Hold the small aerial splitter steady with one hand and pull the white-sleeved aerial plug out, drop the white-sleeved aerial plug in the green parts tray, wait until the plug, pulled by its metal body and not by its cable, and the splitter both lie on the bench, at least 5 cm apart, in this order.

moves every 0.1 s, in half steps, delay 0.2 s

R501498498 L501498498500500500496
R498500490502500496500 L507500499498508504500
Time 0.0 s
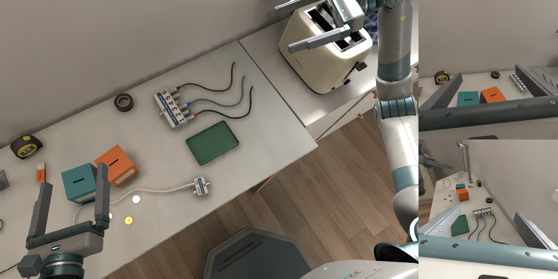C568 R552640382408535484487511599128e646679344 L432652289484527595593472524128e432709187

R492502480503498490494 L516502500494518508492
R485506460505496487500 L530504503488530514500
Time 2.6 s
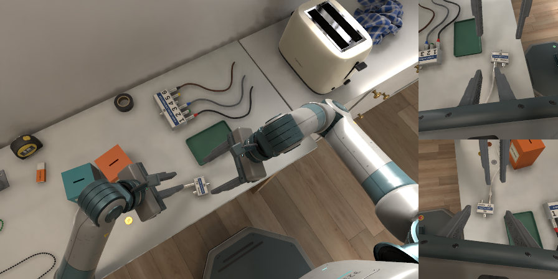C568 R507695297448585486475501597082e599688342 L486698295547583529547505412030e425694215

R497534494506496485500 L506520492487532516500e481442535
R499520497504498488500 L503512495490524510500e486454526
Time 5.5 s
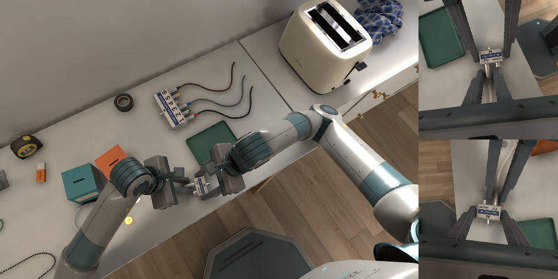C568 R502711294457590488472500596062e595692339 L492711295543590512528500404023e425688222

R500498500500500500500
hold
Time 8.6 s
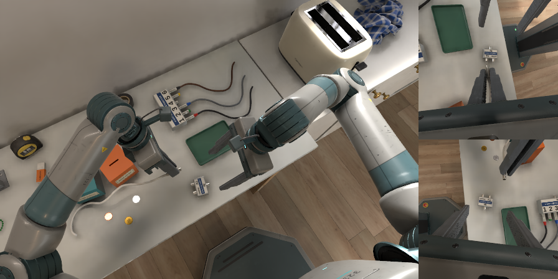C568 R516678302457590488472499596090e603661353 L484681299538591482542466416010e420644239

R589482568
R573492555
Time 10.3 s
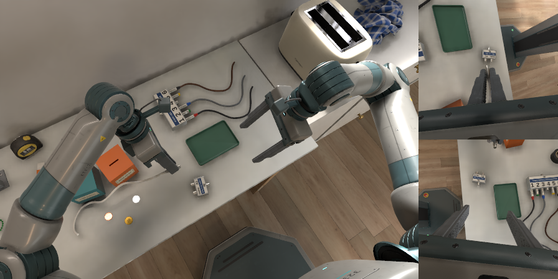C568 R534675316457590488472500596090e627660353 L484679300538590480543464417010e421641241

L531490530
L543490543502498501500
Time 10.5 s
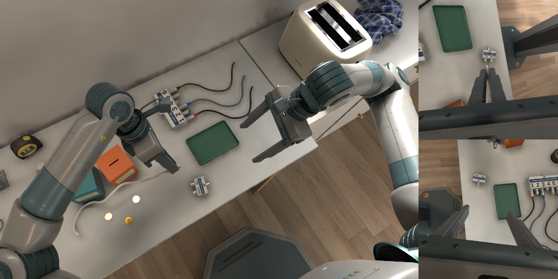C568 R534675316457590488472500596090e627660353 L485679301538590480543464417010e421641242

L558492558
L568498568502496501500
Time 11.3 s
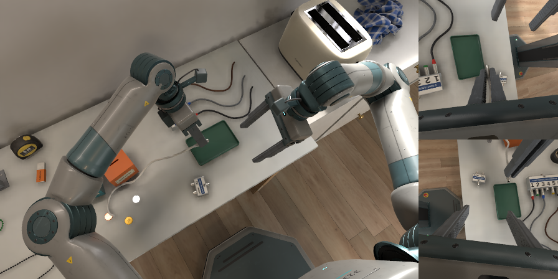C568 R534675316457590488472500596090e627660353 L505683322539590481546463419010e438642263

L539582534522492501500
L528580524533492502500
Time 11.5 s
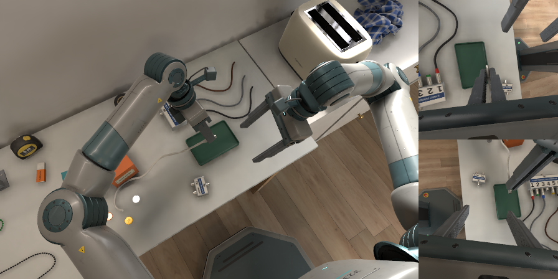C568 R534675316457590488472500596090e627660353 L510689326539591483547465419010e441645266

L517574516542492502500
L510564510545494501500
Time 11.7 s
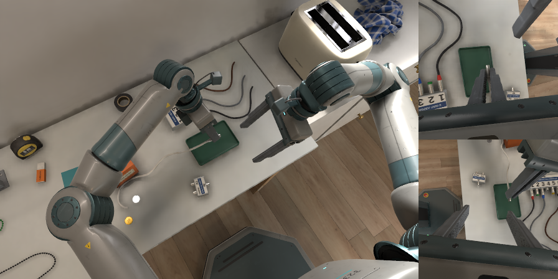C568 R534675317457590488472500596090e627660353 L513697329538592491549472418010e440649265

L506554506547494500500
L505542503545496501500e461542445
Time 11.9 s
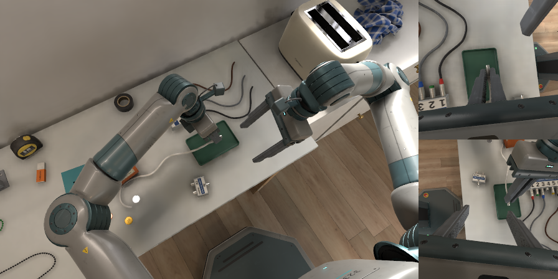C568 R534675316457590488472500596090e627660353 L514702330538593504551483416010e437654261

L504530500532498499500e471530457
L503520499e485520476
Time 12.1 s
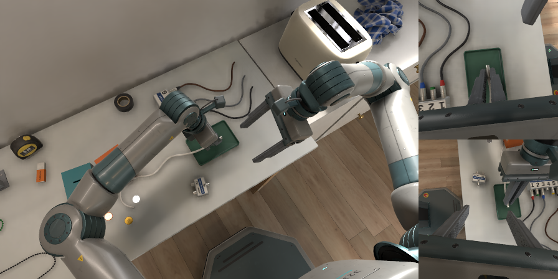C568 R534675316457590488472500596090e627660353 L515707331537591517552494415010e434658256

hold
L501506498500500500520
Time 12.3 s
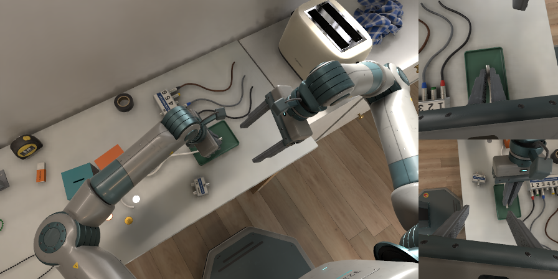C568 R534675316457590488472500596090e627660353 L515709331538590523552500415010e432659254

hold
hold
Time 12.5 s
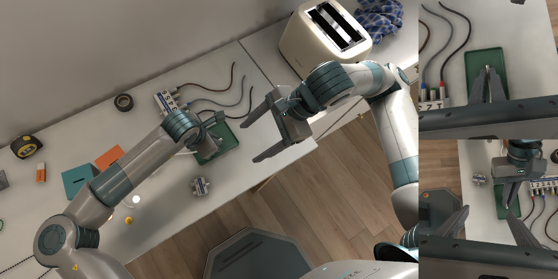C568 R534675316457590488472500596090e627660353 L515709331538590523552500415030e432660254

hold
L499496497
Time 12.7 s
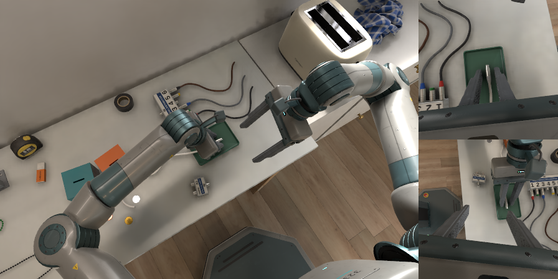C568 R534675316457590488472500596090e627660353 L515710331538590523552500415030e432660254

L497488496
L494478494
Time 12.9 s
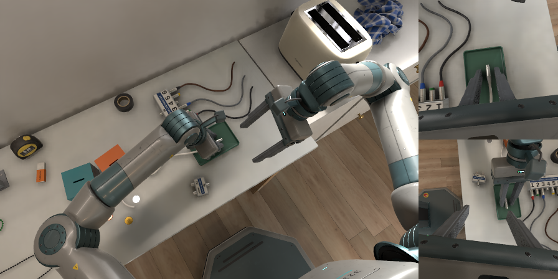C568 R534675316457590488472500596090e627660353 L515710331538590523552500415030e432660254

L487460491
L482444486
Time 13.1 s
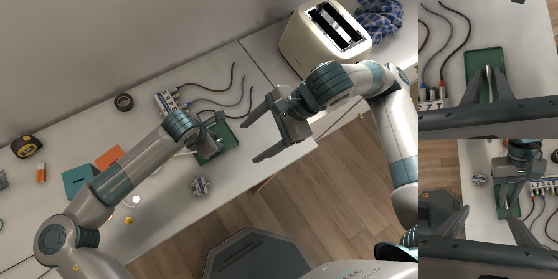C568 R534675316457590488472500596090e627660353 L514708331538590523552500415030e432659254

L479422484
L479406484500500500516
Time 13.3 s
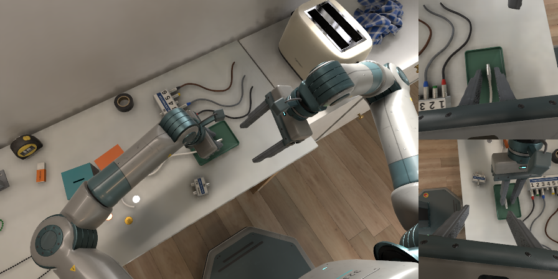C568 R534675316457590488472500596090e627660353 L513705330538590523552500415030e431657253

L482394486
L486394488500500500538
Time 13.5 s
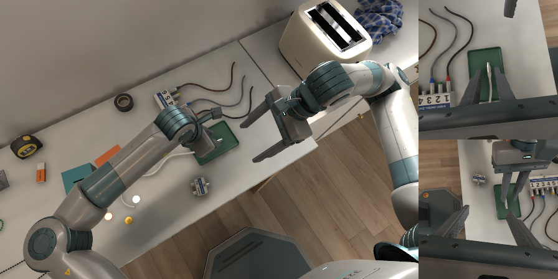C568 R534675316457590488472500596090e627660353 L511698329538590523552500415032e429653252

L491410491
L494432494
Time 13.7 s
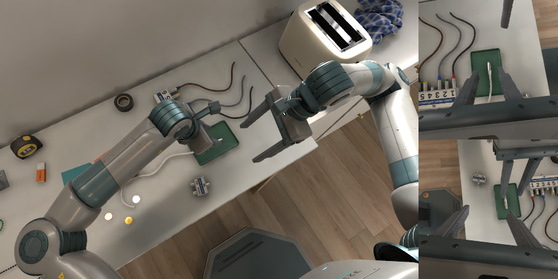C568 R534675316457590488472500596090e627660353 L510689328538590523552500415070e428648252

L497460496
hold
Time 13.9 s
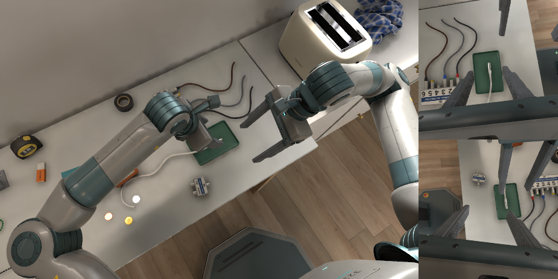C568 R534675316457590488472500596090e627660353 L509682327538590523553500415070e428644252

hold
hold
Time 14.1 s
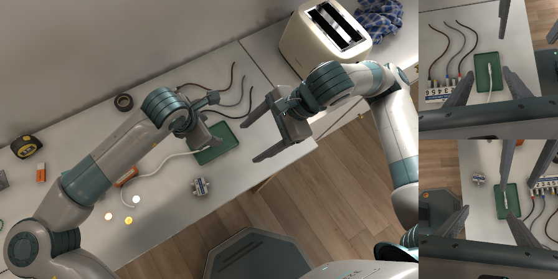C568 R534675316457590488472500596090e627660353 L509680327538590523552500415070e428643252

hold
hold
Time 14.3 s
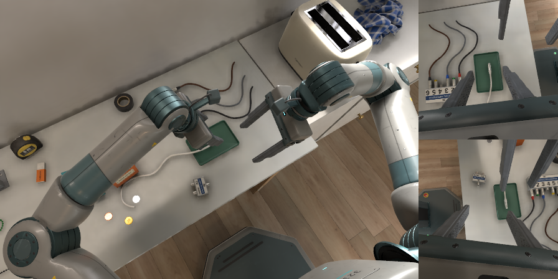C568 R534675316457590488472500596090e627660353 L509680327538590523552500415070e428643252

L499498497
L497498496
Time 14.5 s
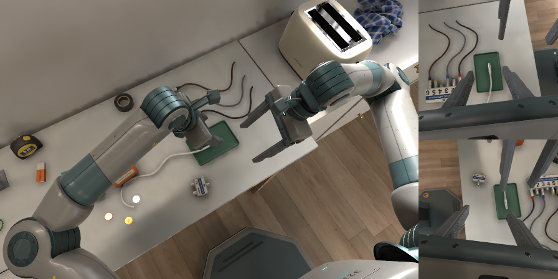C568 R534675316457590488472500596090e627660353 L509680327538590523552500415070e428643252

hold
hold
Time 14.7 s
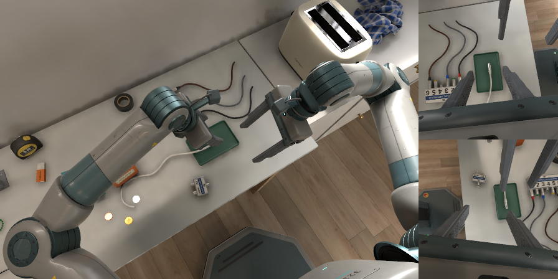C568 R534675316457590488472500596090e627660353 L509680327538590523552500415070e428643252

hold
hold
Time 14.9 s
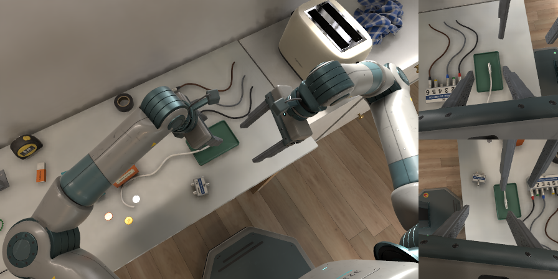C568 R534675316457590488472500596090e627660353 L509680327538590523552500415070e428643252

hold
hold
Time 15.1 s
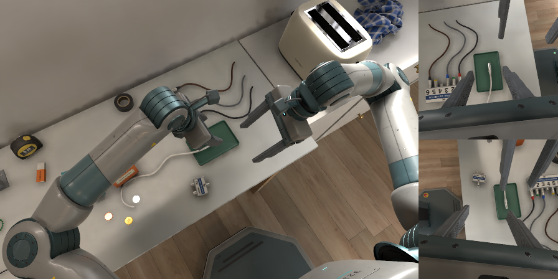C568 R534675316457590488472500596090e627660353 L509680327538590523552500415070e428643252

hold
hold
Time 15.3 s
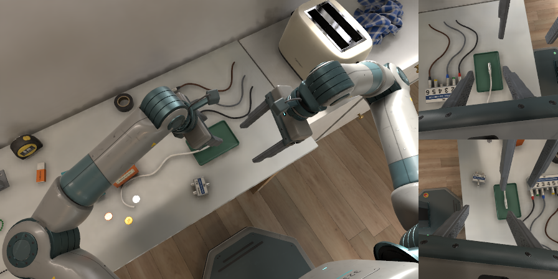C568 R534675316457590488472500596090e627660353 L509680327538590523552500415070e428643252

hold
hold
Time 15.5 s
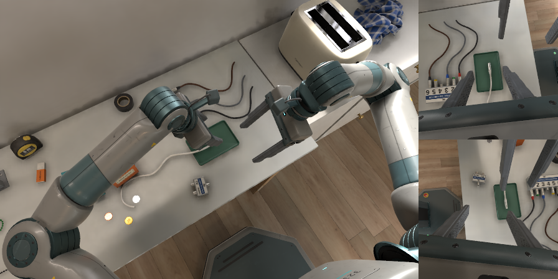C568 R534675316457590488472500596090e627660353 L509680327538590523552500415070e428643252

hold
hold
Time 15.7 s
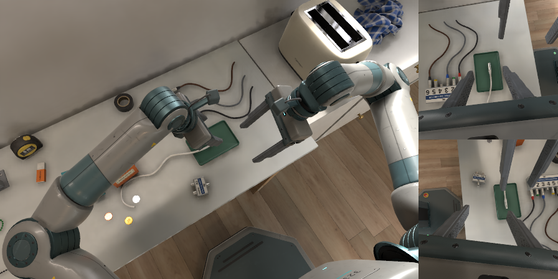C568 R534675316457590488472500596090e627660353 L509680327538590523552500415070e428643252

hold
hold
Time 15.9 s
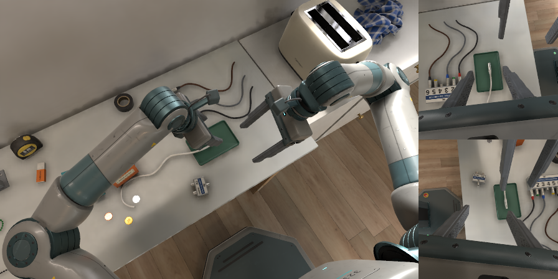C568 R534675316457590488472500596090e627660353 L509680327538590523552500415070e428643252

hold
hold
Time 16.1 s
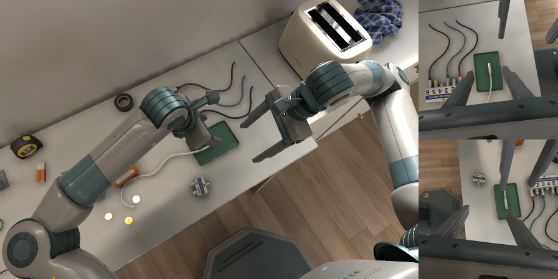C568 R534675316457590488472500596090e627660353 L509680327538590523552500415070e428643252

hold
hold
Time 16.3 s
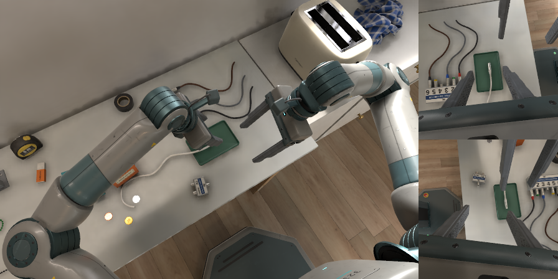C568 R534675316457590488472500596090e627660353 L509680327538590523552500415070e428643252

done
